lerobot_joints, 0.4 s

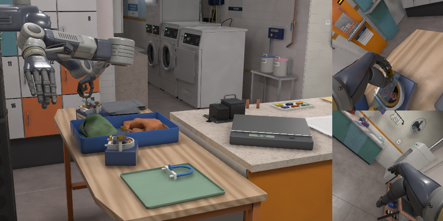R joints 37 90 76 123 -43 -86 -75, 83 -627 425, 0 -34 -94, 14 -93 34, 96, tips 15 -12 123, 21 106 124, 4 106 125, -13 107 122, -28 104 102. L joints 40 59 31 31 -61 -97 107, 340 661 144, 0 0 -100, 96 -30 0, 19, tips 16 -29 124, 24 -64 126, 6 -62 125, -10 -43 56, -22 -42 51. Torso joints 706. Base. Camera 48 -1781 699, 29 92 -26, 95 -30 1
{"right_j1.pos": 36.7, "right_j2.pos": 90.2, "right_j3.pos": 75.5, "right_j4.pos": 122.9, "right_j5.pos": -43.5, "right_j6.pos": -85.5, "right_j7.pos": -75.4, "right_grip.pos": 100, "right_thumb_x.pos": 15.0, "right_thumb_y.pos": -12.0, "right_thumb_z.pos": 123.1, "right_index_x.pos": 21.1, "right_index_y.pos": 105.7, "right_index_z.pos": 124.2, "right_middle_x.pos": 4.0, "right_middle_y.pos": 106.3, "right_middle_z.pos": 125.3, "right_ring_x.pos": -12.5, "right_ring_y.pos": 106.7, "right_ring_z.pos": 121.6, "right_little_x.pos": -28.1, "right_little_y.pos": 104.4, "right_little_z.pos": 102.2, "left_j1.pos": 39.9, "left_j2.pos": 58.9, "left_j3.pos": 31.2, "left_j4.pos": 30.6, "left_j5.pos": -61.5, "left_j6.pos": -97.1, "left_j7.pos": 106.7, "left_grip.pos": 20, "left_thumb_x.pos": 15.5, "left_thumb_y.pos": -29.3, "left_thumb_z.pos": 124.2, "left_index_x.pos": 23.9, "left_index_y.pos": -64.3, "left_index_z.pos": 125.7, "left_middle_x.pos": 5.9, "left_middle_y.pos": -62.2, "left_middle_z.pos": 125.2, "left_ring_x.pos": -10.3, "left_ring_y.pos": -42.9, "left_ring_z.pos": 56.2, "left_little_x.pos": -21.9, "left_little_y.pos": -41.7, "left_little_z.pos": 51.1, "t1.pos": 705.7, "forward.pos": 0.0, "left.pos": 0.0, "turn_left.pos": 0.0}

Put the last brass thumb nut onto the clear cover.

{"right_j1.pos": 36.7, "right_j2.pos": 90.2, "right_j3.pos": 75.5, "right_j4.pos": 122.9, "right_j5.pos": -43.4, "right_j6.pos": -85.5, "right_j7.pos": -75.5, "right_grip.pos": 100, "right_thumb_x.pos": 14.9, "right_thumb_y.pos": -12.0, "right_thumb_z.pos": 123.1, "right_index_x.pos": 21.1, "right_index_y.pos": 105.6, "right_index_z.pos": 124.2, "right_middle_x.pos": 3.9, "right_middle_y.pos": 106.3, "right_middle_z.pos": 125.3, "right_ring_x.pos": -12.6, "right_ring_y.pos": 106.7, "right_ring_z.pos": 121.6, "right_little_x.pos": -28.2, "right_little_y.pos": 104.3, "right_little_z.pos": 102.2, "left_j1.pos": 38.2, "left_j2.pos": 55.4, "left_j3.pos": 30.2, "left_j4.pos": 36.6, "left_j5.pos": -60.8, "left_j6.pos": -95.0, "left_j7.pos": 99.6, "left_grip.pos": 4, "left_thumb_x.pos": 17.0, "left_thumb_y.pos": -39.4, "left_thumb_z.pos": 121.5, "left_index_x.pos": 22.1, "left_index_y.pos": -56.0, "left_index_z.pos": 122.8, "left_middle_x.pos": 6.3, "left_middle_y.pos": -59.1, "left_middle_z.pos": 124.2, "left_ring_x.pos": -10.6, "left_ring_y.pos": -42.4, "left_ring_z.pos": 55.7, "left_little_x.pos": -21.3, "left_little_y.pos": -41.0, "left_little_z.pos": 51.5, "t1.pos": 705.7, "forward.pos": 0.0, "left.pos": 0.0, "turn_left.pos": 0.0}
